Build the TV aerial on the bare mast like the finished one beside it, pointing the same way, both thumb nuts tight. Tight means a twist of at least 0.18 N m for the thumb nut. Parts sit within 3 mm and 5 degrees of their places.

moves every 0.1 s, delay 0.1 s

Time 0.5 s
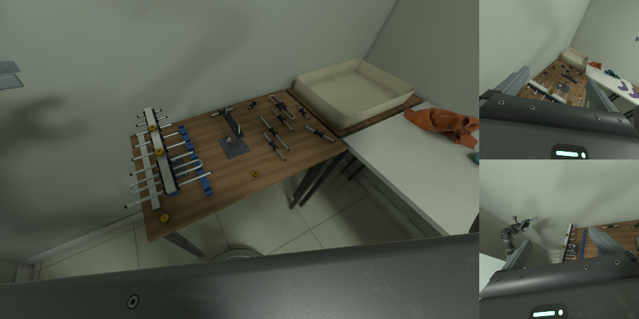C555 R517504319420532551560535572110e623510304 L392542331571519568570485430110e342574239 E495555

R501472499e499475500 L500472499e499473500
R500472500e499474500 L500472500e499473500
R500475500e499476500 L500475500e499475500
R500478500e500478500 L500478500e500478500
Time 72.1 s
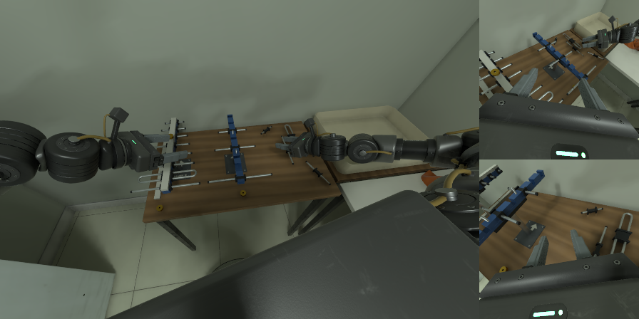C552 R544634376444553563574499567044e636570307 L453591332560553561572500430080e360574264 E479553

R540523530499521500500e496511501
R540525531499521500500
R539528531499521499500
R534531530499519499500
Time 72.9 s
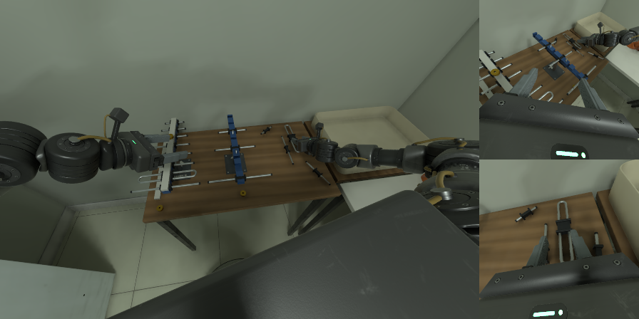C552 R572655400484554582598500520044e629583310 L453591332559553561572500430080e360574264 E479553

hold
hold
hold
hold
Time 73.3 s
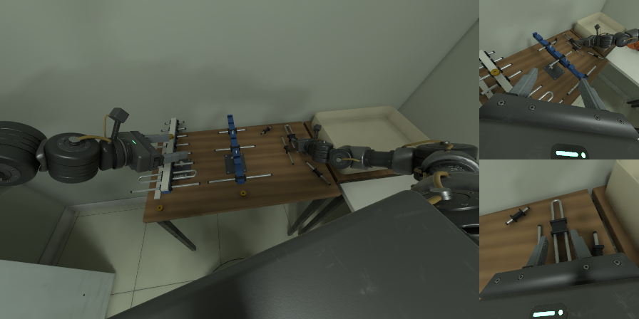C552 R573658403487554583599500515044e627586312 L454591332559553561572500430080e360574264 E479553

R499507504500501500500
R499515507500502500500
R498518509
R498516509
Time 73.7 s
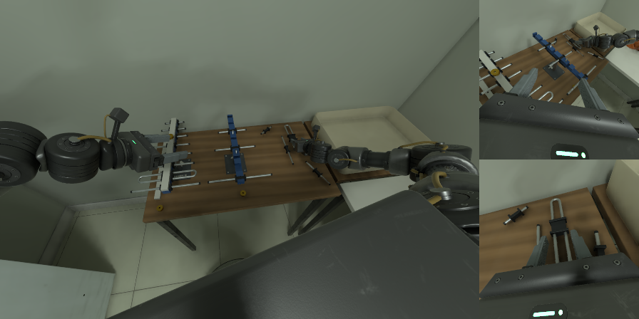C552 R573661404488554583599500514044e625588312 L453591332559553561572500430080e360574264 E479553

R499511507
R499507505
hold
hold
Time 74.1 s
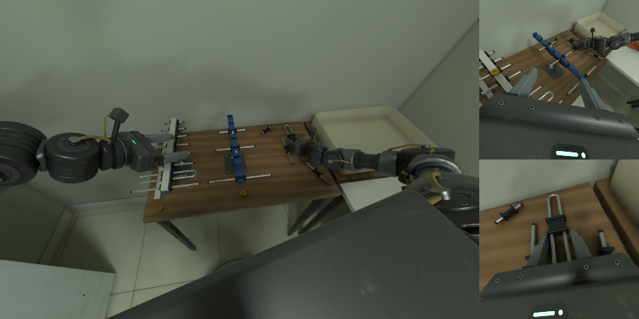C552 R572666407489554583599500514044e621592314 L453591332559553561572500430080e360574264 E479553

hold
R501500500500500500460
R500500500500500500460
R500500500500500500460
R500500500500500500490
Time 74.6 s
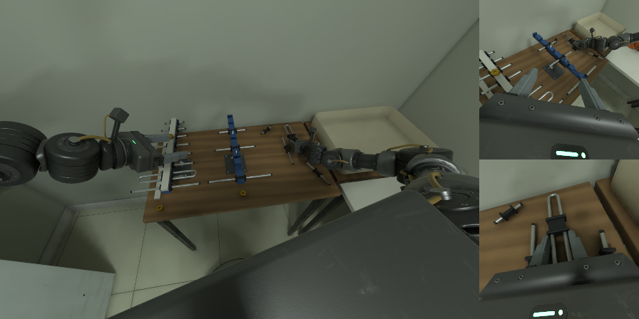C552 R572667407489554583599500514033e621593314 L454591332560553561572500430080e360574264 E479553

R500500500500500500490
R500500499500500500490
hold
hold
R500500500
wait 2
R497487499500497500500
R493472497500492500500
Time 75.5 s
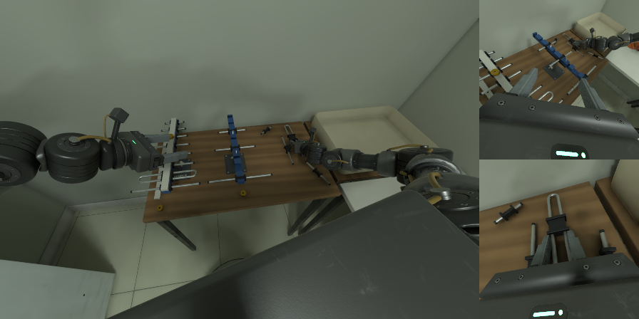C552 R572667407489554583599500514032e621593314 L454591332560553561572500430080e360574264 E479553

R484459493500487500500
R475455487500482500500
R467457482501480500500
R463461478501479500500
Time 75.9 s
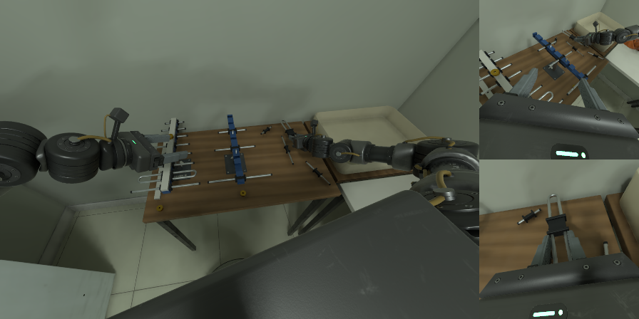C552 R566653404475554580596500530032e627583313 L453591332560553561572500430080e360574264 E479553

R461464475500479501500
R463465473500479501500
R464467471501479501500
R464470468500478501500
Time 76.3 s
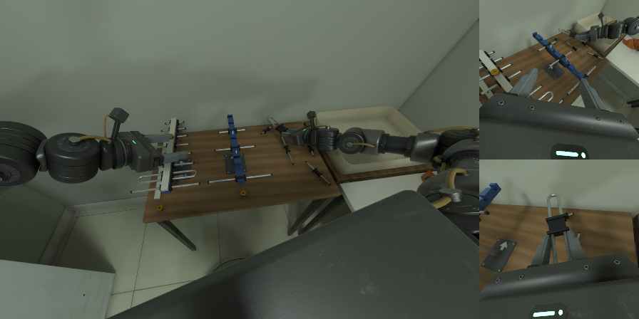C552 R551638395453553570583500555032e631575311 L454591332560553561572500430080e360574264 E479553

R465473467500478500500
R466475466500479500500
R467478464500479500500e500489504
R468482463500479500500
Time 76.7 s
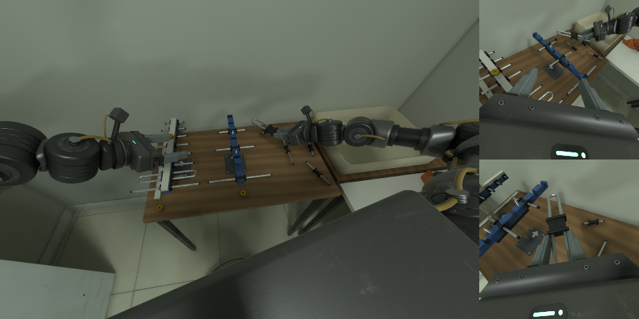C552 R537626381435553554563499577032e633569311 L454591332560553561572500430080e360574264 E479553

R469485463499479500500
R470489462499479500500
R470492462499479500500
R471495463500479500500
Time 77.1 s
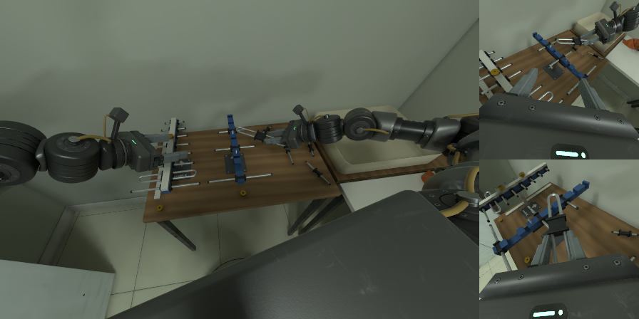C552 R525620366422553533538500592032e632567314 L454591332560553561572500430080e360574264 E479553

R471499464500479500500
R471504466500479499500
R472510469500480499500
R476515474500482499500
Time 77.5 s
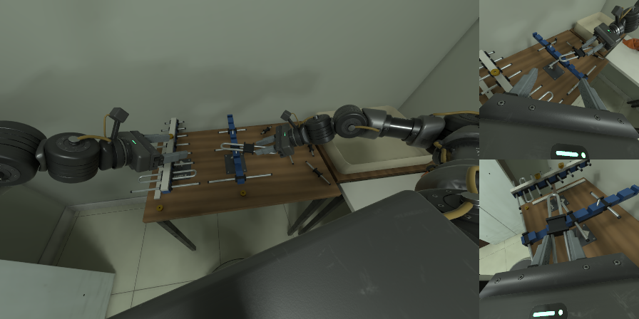C552 R513619352416554508510500600032e627570319 L453591332559553561572500430080e360574264 E479553

R483519481499485500500
R489519487499489500500
R495512493500494500500
hold
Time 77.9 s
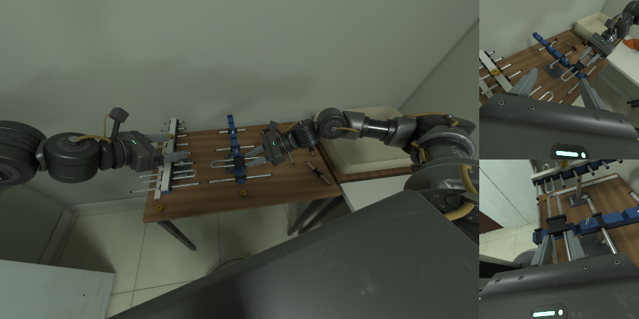C552 R505626343417554490488500599032e619576325 L454591332559553561572500430080e360574264 E479553

hold
R500500500
hold
hold
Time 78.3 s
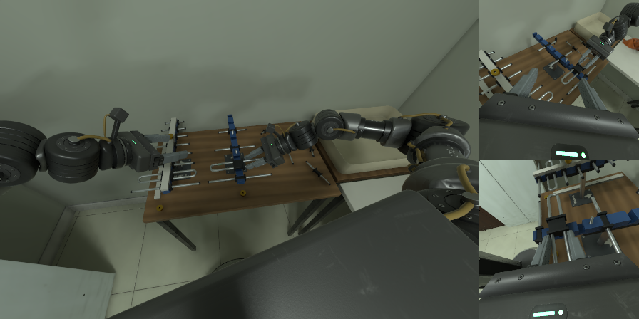C552 R505628343417555489486500599032e619576325 L454591332560553561572500430080e360574264 E479553

hold
R500500500500501500500
R500501500501502500500
R500502500
R501504500
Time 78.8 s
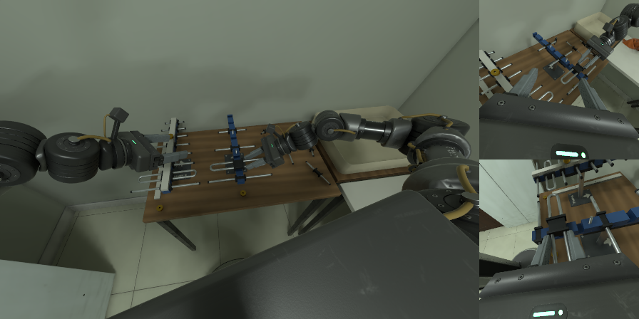C552 R505628343417555490488499599032e619577325 L454591332560553561572500430080e360574264 E479553

R501505500
R500505500
R499505500
R500505500
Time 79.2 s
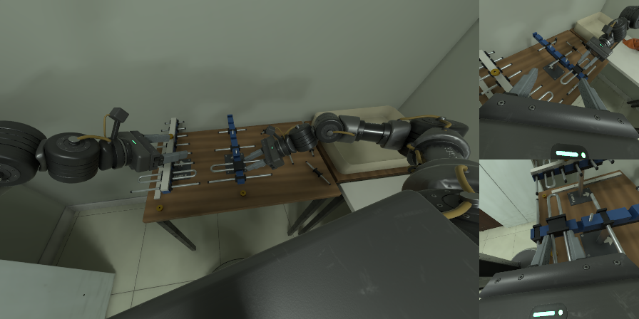C552 R505630343417555490488499599032e619577324 L453591332559553561572500430080e360574264 E479553

R500506500
R500505500
R500505500
R501505500
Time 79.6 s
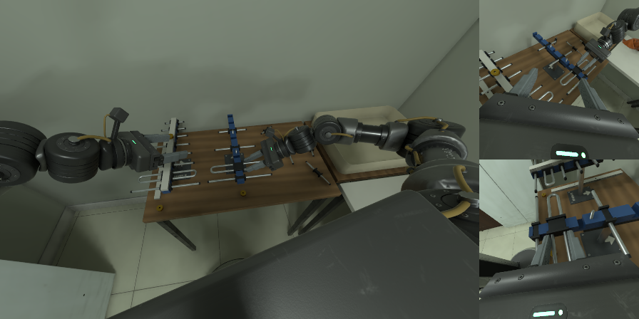C552 R505632343417555490488499599032e618578324 L453591332559553561572500430080e360574264 E479553

hold
R500501500
hold
R500500500500500500500
hold
R500501500500500500512
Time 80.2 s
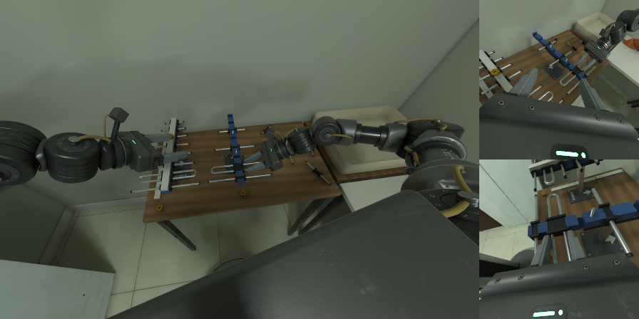C552 R505633343417554490488499599032e618579324 L454591332560553561572500430080e360574264 E479553

hold
hold
R500500500
hold
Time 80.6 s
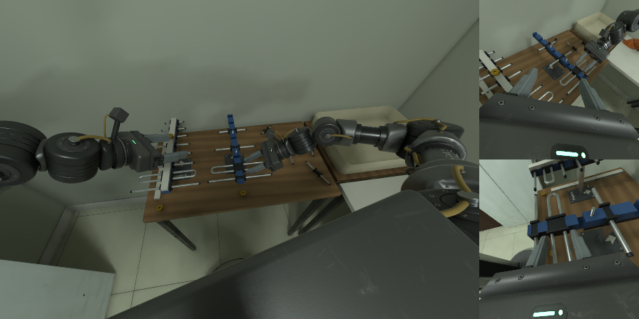C552 R505633343417554490488499599044e618579324 L454591332560553561572500430080e360574264 E479553

hold
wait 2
R503488502500504500500
R506476505500509500484
R510473510500514500500e517482491
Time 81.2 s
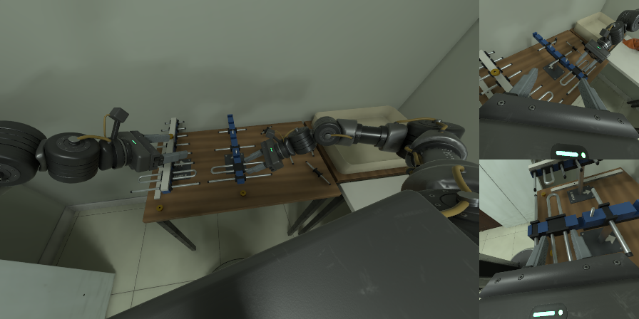C552 R505632343416554492490499599044e619578324 L454591332560553561572500430080e360574264 E479553

R513479513500518500500
R514487515500520500500
R513494516500520500500
R513498516500520500500
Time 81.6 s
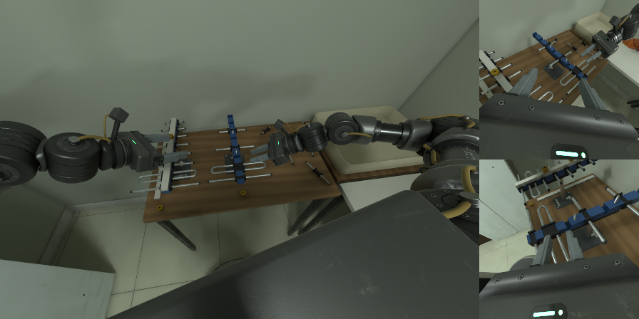C552 R510623348417555511513499599028e626573320 L454591332560553561571500430080e360574265 E479553

R513500515500520500500
R514502514500520501500
R515503514500521501500
R518507514500521500500
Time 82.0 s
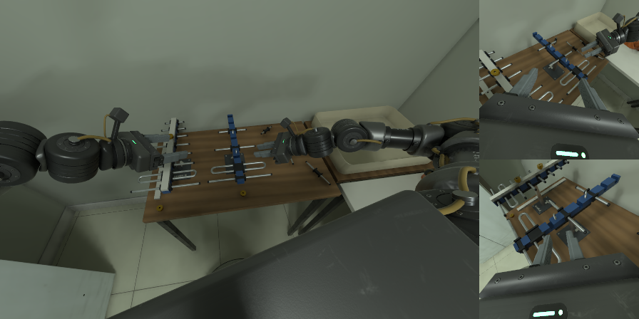C552 R515623354423554534540500592028e629572316 L454591332560553561572500430080e360574264 E479553

R520509515500520499500
R525514517500520499500
R529517518500520500500
R534522519499520500500
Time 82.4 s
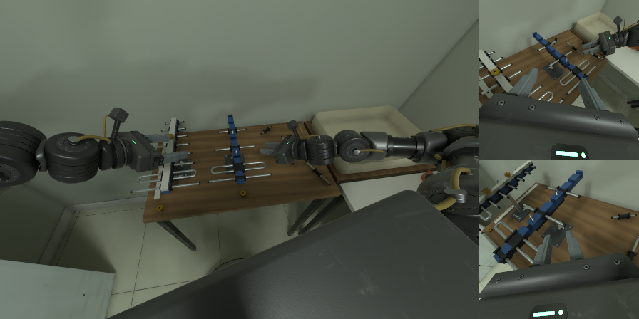C552 R524626360436555554564500577028e631574312 L454591332560553561572500430080e360574264 E479553

R537524520499521499500
R539526520500521499500
R540529520500520499500
R543531520499520500500e500510494
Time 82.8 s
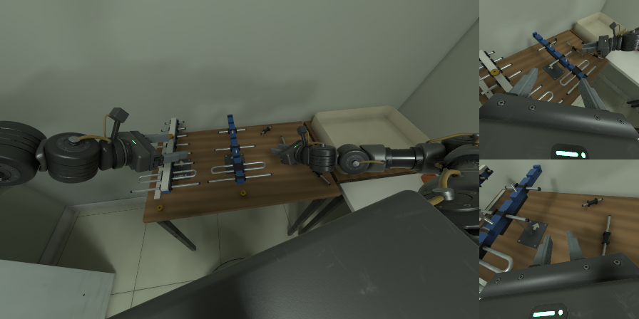C552 R538636368454556569584500555028e633578308 L453591332560553561572500430080e360574264 E479553

R543533520499520500500e498510497
R540534519499519499500
R534534518499518499500
R523529515500515500500
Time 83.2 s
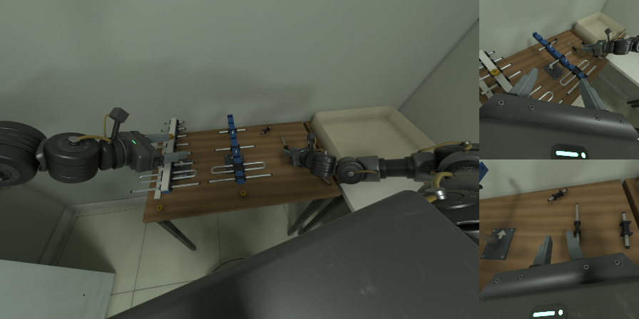C552 R555649376475557578595500530028e632582307 L453591332559553561572500430080e360574264 E479553

R512522512500511500500
R504513507500506500500
R501504503
hold
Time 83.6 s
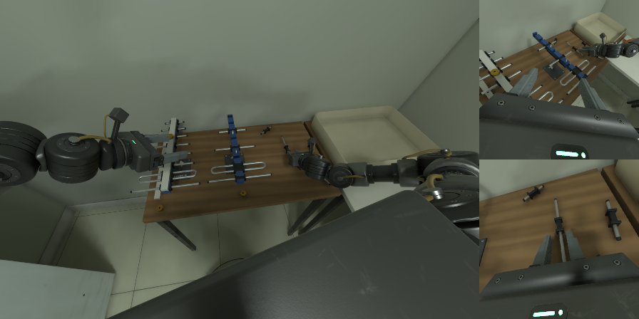C552 R562659381488557581599500515028e628589307 L453591332559553561572500430080e360574264 E479553

hold
R499506504
R499513508500501499500
R498517510
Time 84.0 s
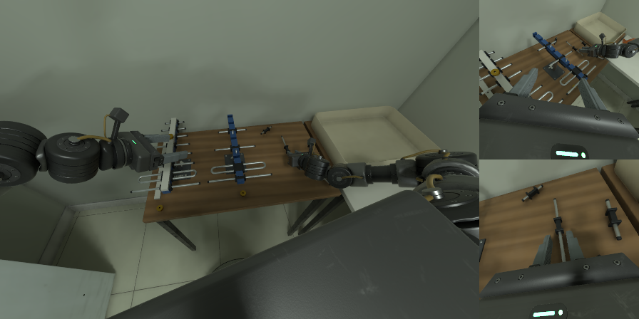C552 R562660382488557581599500514028e628590307 L453591332559553561572500430080e360574264 E479553

R498515509
R499511507
R499507504
R500503502
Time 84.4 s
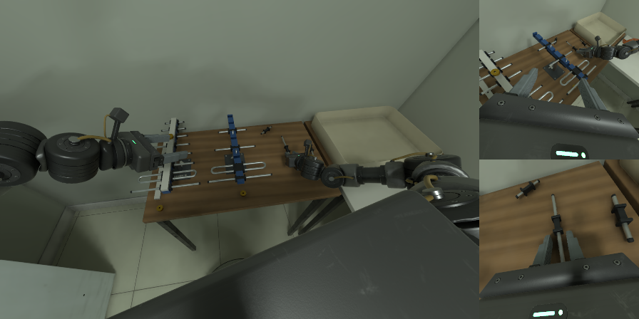C552 R562666386489557581599500513028e624594308 L454591332559553561572500430080e360574264 E479553

hold
R500500500
R500500500500500500472
hold
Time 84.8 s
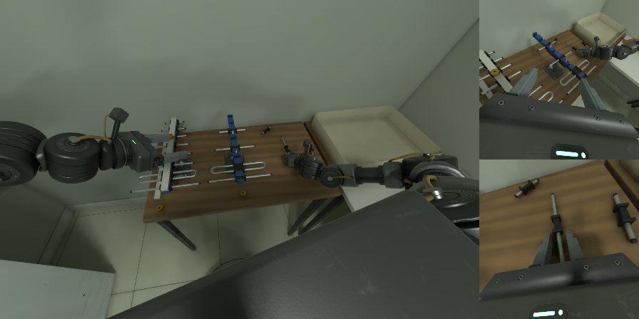C552 R562667386489557581599500513028e624595309 L454591332560553561572500430080e360574264 E479553

hold
hold
hold
hold
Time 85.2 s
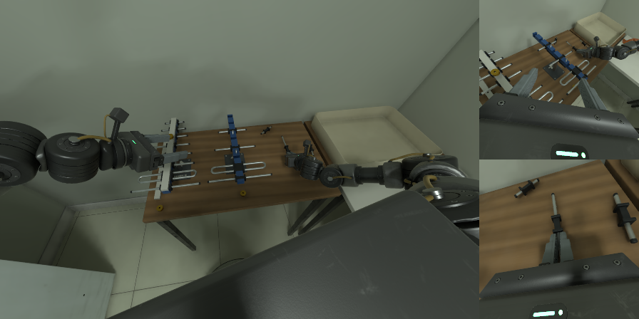C552 R562667386489557581599500513006e624595309 L454591332560553561572500430080e360574264 E479553

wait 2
R498487498500497500500
R496472495500493500500
R491459489500489500500
R486453483500486500500
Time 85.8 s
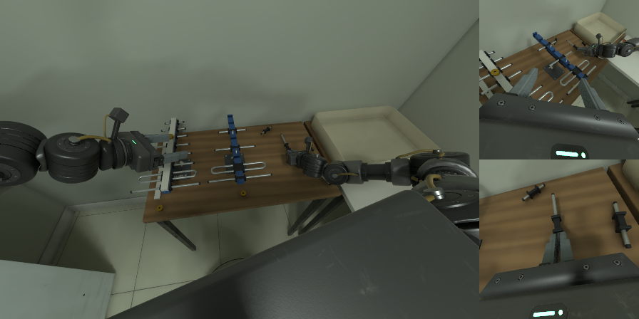C552 R560660385484557580598499519006e626591308 L454591332560553561572500430080e360574264 E479553

R480451479500484501500
R475453476500482501500
R471459476500481500500
R468464477500480500500
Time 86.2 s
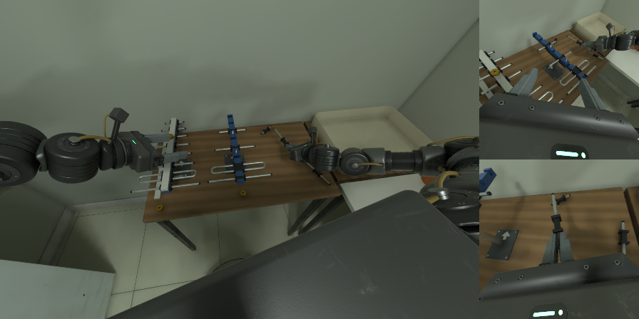C552 R552641376467557575591500541006e634577307 L454591332560553561572500430080e360574264 E479553

R467469481500480501500
R467474484500480501500
R467479486500480500500
R468482487500480500500
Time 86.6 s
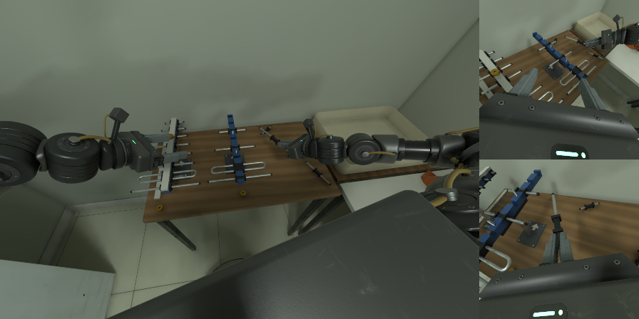C552 R539629369447557563577500564006e636570307 L454591332559553561572500430080e360574264 E479553

R470484488500480501500
R473486488500480501500
R476488489500480500500
R479489489500480500500
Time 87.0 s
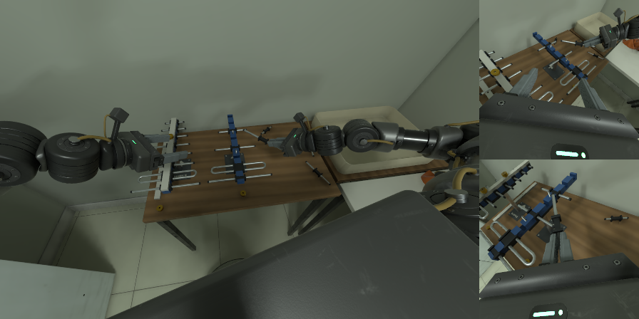C552 R527623364432556546556500583006e634569311 L454591332559553561572500430080e360574264 E479553

R481491490499480500500e492497512
R482492490499480500500e490496514
R481495491500481499500e488501515
R479498490500481499500
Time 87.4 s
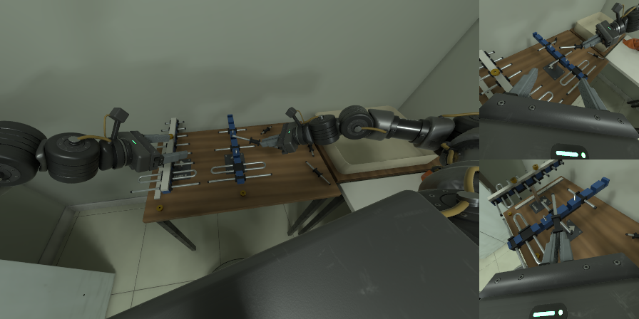C552 R519619360422557525531500595006e630569315 L453591332559553561572500430080e360574264 E479553

R476501491500480500500
R473505492500480500500
R473511493500482500500
R475517494500484499500
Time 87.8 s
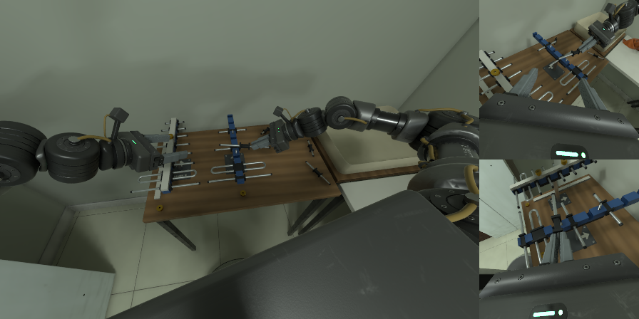C552 R509620356418557503503500600006e622572323 L453591332559553561572500430080e360574264 E479553

R483519496500487499500
R490518497500492500500
R496512498500496500500
hold
